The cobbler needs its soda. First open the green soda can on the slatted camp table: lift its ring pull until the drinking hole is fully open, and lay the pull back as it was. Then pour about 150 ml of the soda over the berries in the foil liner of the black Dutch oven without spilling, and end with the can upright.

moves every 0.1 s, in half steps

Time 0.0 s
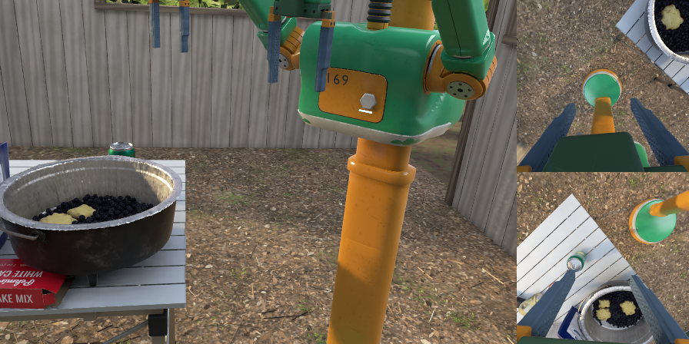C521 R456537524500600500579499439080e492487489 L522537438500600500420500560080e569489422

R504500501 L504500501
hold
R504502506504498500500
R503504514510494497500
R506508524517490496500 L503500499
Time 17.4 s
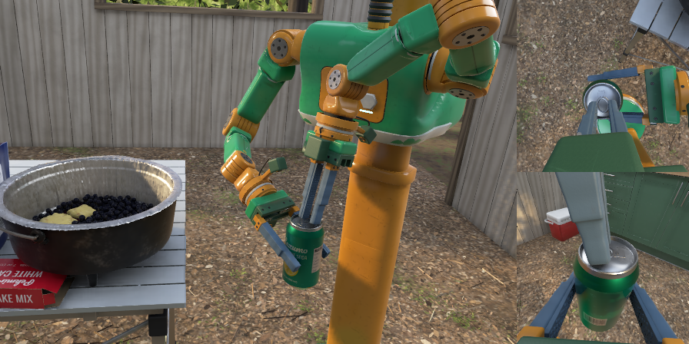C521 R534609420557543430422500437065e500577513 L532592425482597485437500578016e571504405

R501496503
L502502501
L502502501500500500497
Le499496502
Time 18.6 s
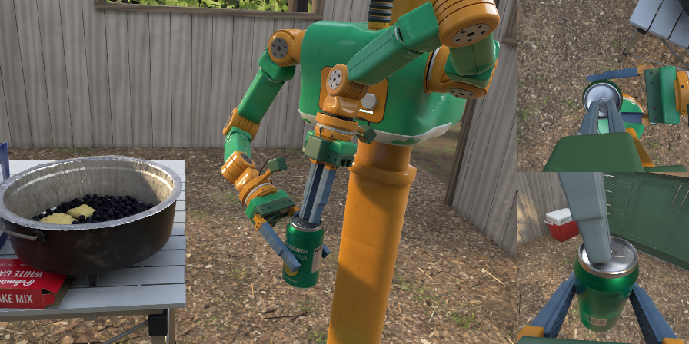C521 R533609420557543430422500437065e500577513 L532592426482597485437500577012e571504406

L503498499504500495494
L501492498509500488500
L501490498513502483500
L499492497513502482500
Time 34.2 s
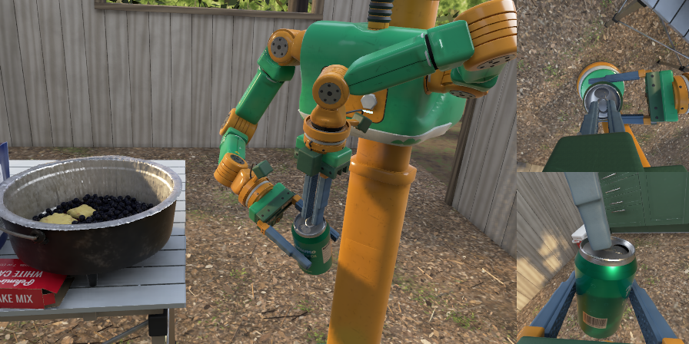C521 R539607425572538441430544443065e499577510 L533590423499598519431485571011e577510399

L499492497
L498490495
L498490495503502499500
L499492497503500499497
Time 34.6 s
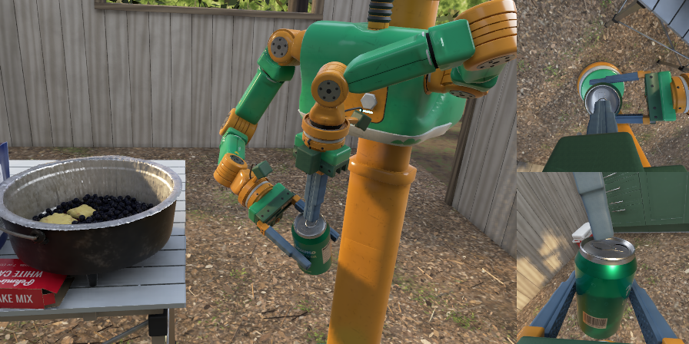C521 R539607425572538442430544443065e499577510 L532589422499598519431485571000e578511399

hold
L501500503500500500500
L502500501500500500497
hold
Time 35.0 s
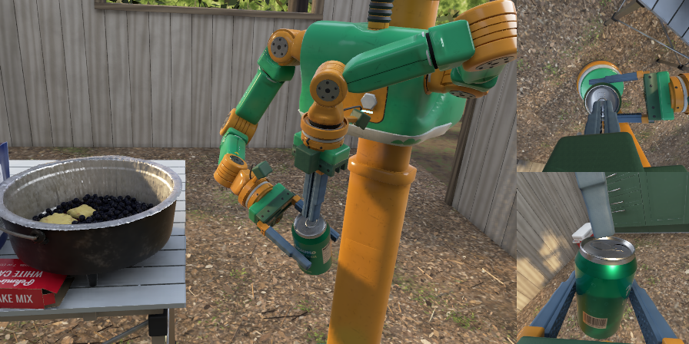C521 R539607425572538442430544443065e499577510 L532589422500598521431485571000e577511399

L502500501500500500515
L505502504506500496500
L508506507512500492500
L510510508514502490500
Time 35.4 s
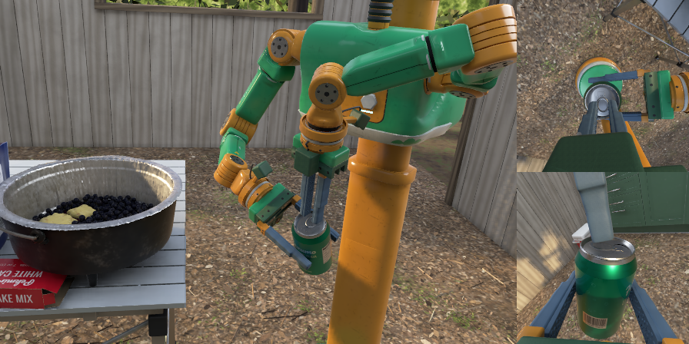C521 R539607425572538442430544443065e499577510 L532589422502597523431484570015e577513399

L507512509512502492500
L507512509507502494500
L507514509
L506510507
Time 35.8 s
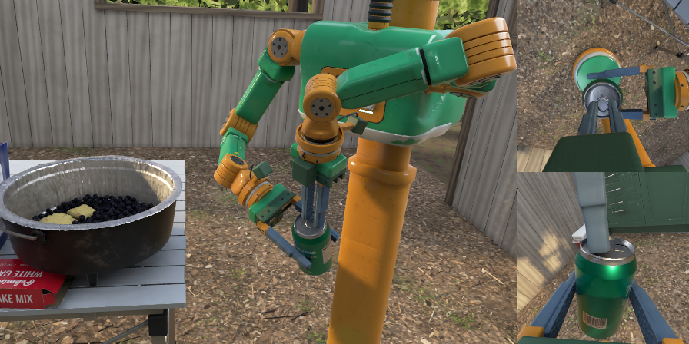C521 R539607425572538442430544443065e499577511 L534592424507595530431483570015e575516398

hold
hold
L503506503500500500497
hold
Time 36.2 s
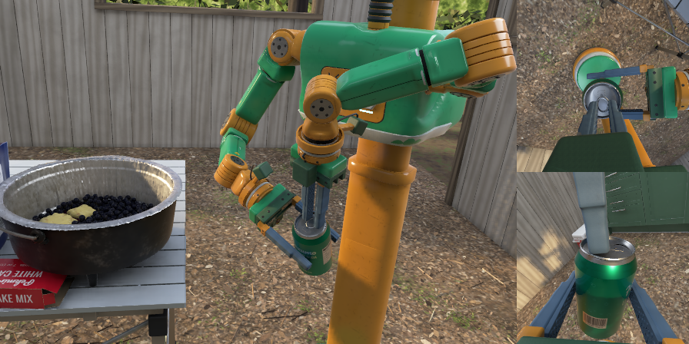C521 R539607425572538442430544443065e499577511 L534592424507595530431483570015e575516398

L502504505500500500497
hold
L503504503500500500497
hold
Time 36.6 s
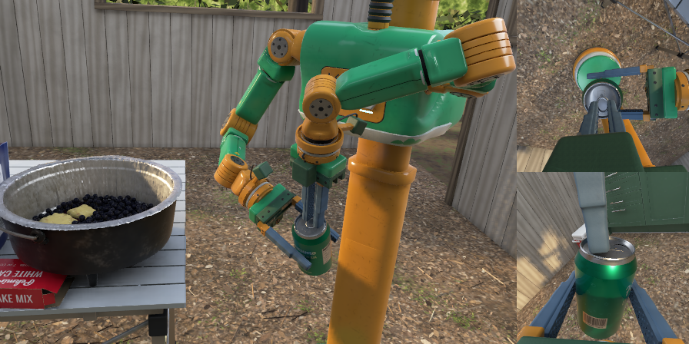C521 R539607425572538442430544443065e499577511 L534592424507595530430483570012e575516398

hold
hold
L502500501497500503494
L501494498493500506494
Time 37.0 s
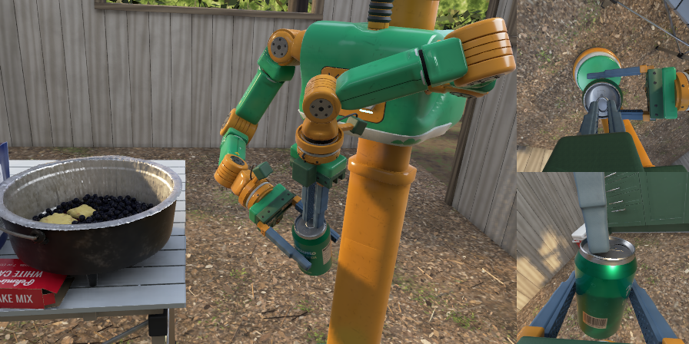C521 R539607425571538441430544443065e499577511 L534592424507595529430484570012e575515398

L499490497490498509494
L500490496489498513500
hold
L501494498
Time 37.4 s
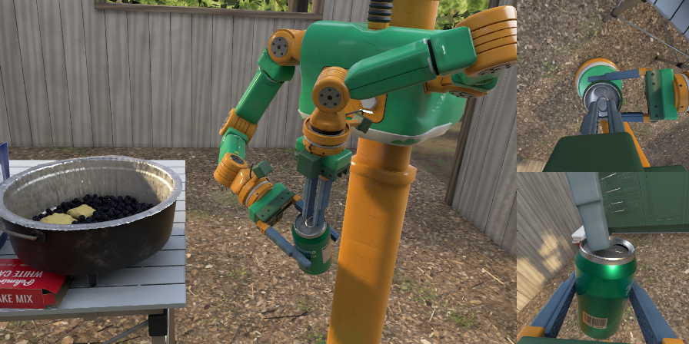C521 R539607425572538442430544443065e499577510 L533591423500597523430484570012e578512398

hold
hold
hold
hold
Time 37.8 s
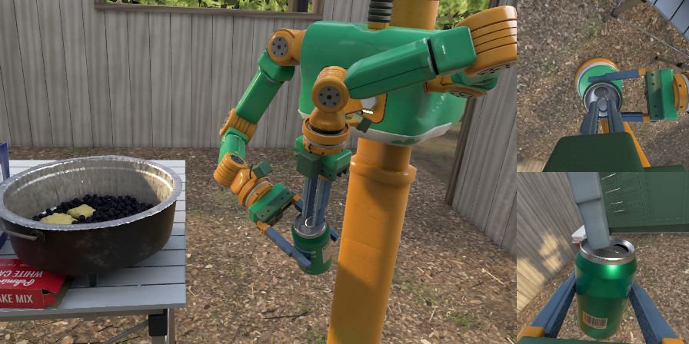C521 R539607425572538441430544443065e499577510 L533590423500597523430484570012e578512398

L503496499
L501494498
hold
hold
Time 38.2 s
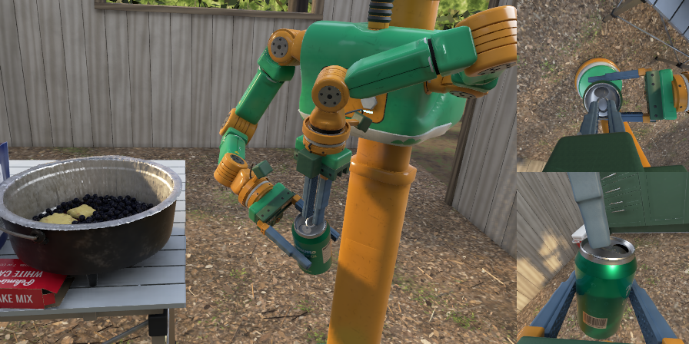C521 R539607425572538442430544444065e499577510 L533590423500597523430484570012e578512398

hold
L499494497503500499500
L500492496504502495500
L499494497503502497500
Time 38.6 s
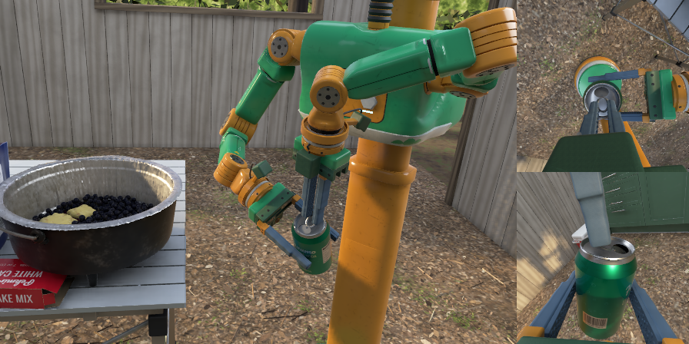C521 R539607425572538442430544444065e499577510 L533590422502597525430484570003e577513398

L500496500502500501495
L501500503500500500500
hold
hold
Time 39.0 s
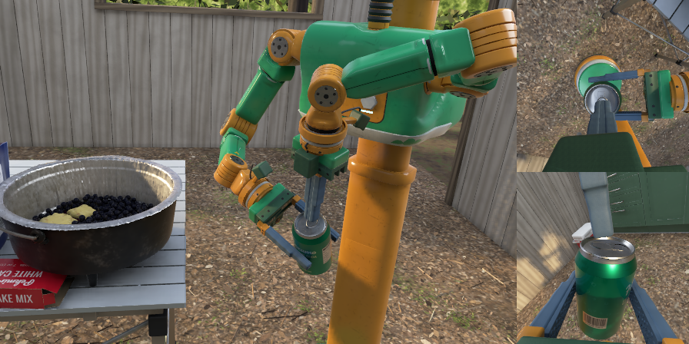C521 R539607425572538442430544443065e499577510 L532589422503597525431484570000e577513398

L493510495502500501500
L488520491501498503500
L491522495501498503500
L499518502
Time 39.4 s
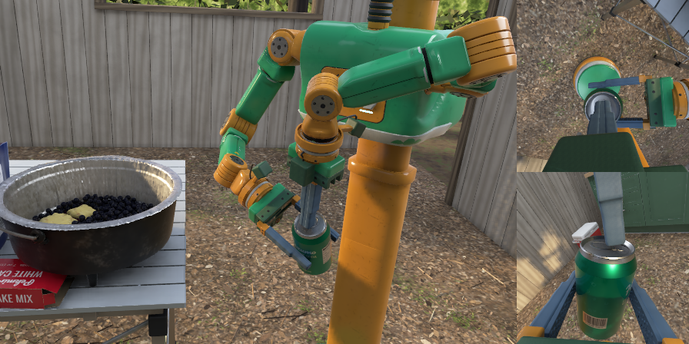C521 R539607425572538442430544443065e499577510 L531592421502596526430482569000e576516398

hold
L505504504
hold
hold
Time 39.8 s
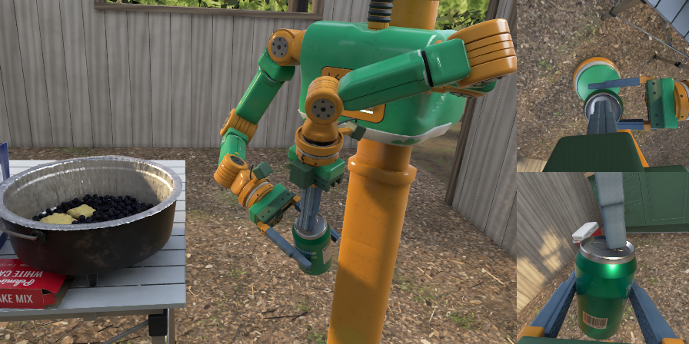C521 R539607425572538442431544443065e499577510 L531593421501596526430482569000e576516398

L505504504
L507502505
R500496500
hold
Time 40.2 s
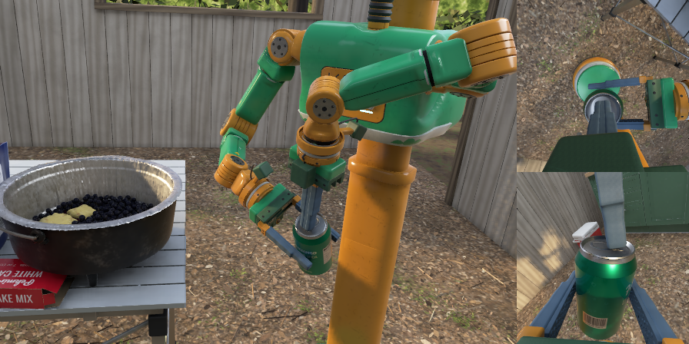C521 R539607425572538442431544443065e499577511 L531593421501597526430482569000e576516398

hold
L506502507
L508500507
L508500507
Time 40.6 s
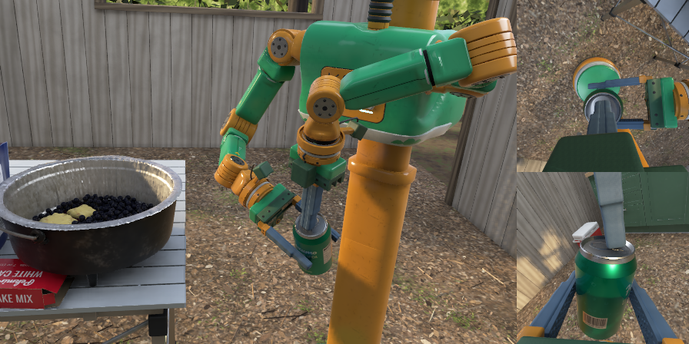C521 R539607425572538442431544443065e499577511 L531593421501597526430482569000e577516398

hold
hold
L506502507
L510500508
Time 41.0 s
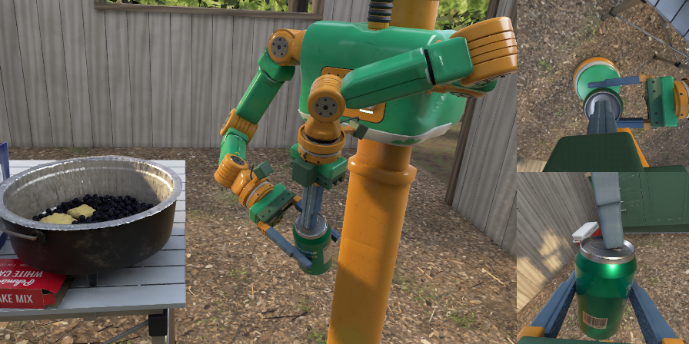C521 R539607425572538442431544443065e499577511 L532593422501597526430482569000e577515398

hold
hold
hold
L504496501504502495515
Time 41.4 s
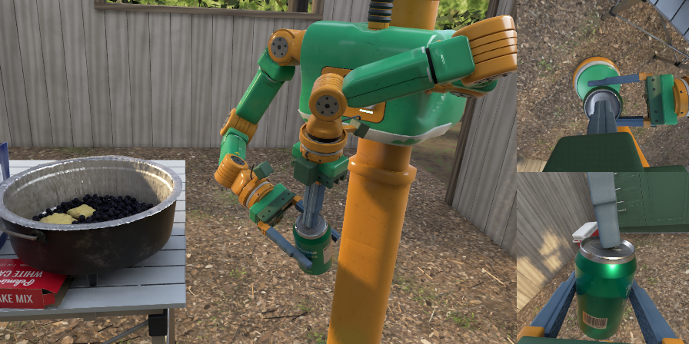C521 R539607425572538442431544443065e499577511 L532592422501597526430482569000e577515398

L504490501505502493500
L506492502507502492500
L505496504507502494500
hold
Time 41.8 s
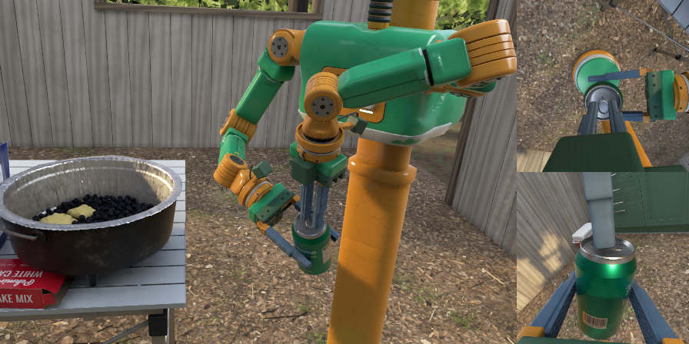C521 R539607425572538442430544443065e499577510 L533591422506595530431482570015e576516398

L503500503501500498500
L505504504
L504508506
L504510506
